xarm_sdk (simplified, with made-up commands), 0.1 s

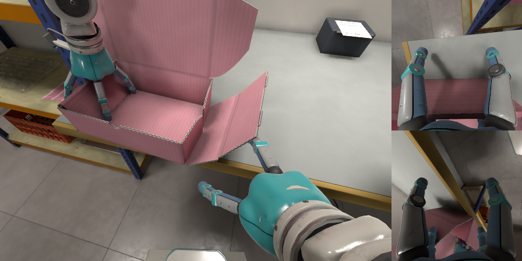R 261 -81 831, 66 5 -75, -11 99 -3, 126, tips 0 -73 123, 73 0 123, 0 73 123, -72 0 123. L 491 237 804, 6 19 -98, 90 42 14, 126, tips 0 73 123, 73 0 123, 0 -71 124, -72 0 124. Base. Head 1 51. Camera 149 1 1091, 63 2 -77, 2 -100 0
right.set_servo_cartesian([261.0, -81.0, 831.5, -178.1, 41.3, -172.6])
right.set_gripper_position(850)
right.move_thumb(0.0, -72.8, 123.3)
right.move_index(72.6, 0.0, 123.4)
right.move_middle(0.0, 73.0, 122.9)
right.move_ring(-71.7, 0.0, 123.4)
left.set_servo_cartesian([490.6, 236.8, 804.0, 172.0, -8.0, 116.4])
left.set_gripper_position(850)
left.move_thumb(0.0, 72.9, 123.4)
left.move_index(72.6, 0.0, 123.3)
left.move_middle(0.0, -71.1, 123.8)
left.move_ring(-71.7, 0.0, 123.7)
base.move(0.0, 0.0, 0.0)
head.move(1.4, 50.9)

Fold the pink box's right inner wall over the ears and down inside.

right.set_servo_cartesian([275.9, -46.7, 849.2, -169.4, 38.2, -167.6])
right.move_thumb(0.0, -73.1, 123.0)
right.move_index(73.2, 0.0, 122.8)
right.move_middle(0.0, 73.7, 122.5)
right.move_ring(-73.0, 0.0, 122.9)
left.set_servo_cartesian([491.9, 240.7, 789.4, 169.6, -9.9, 117.1])
left.set_gripper_position(780)
left.move_index(72.4, 0.0, 123.5)
left.move_middle(0.0, -39.2, 128.8)
left.move_ring(-70.7, 0.0, 124.4)
base.move(0.2, 0.0, 0.0)
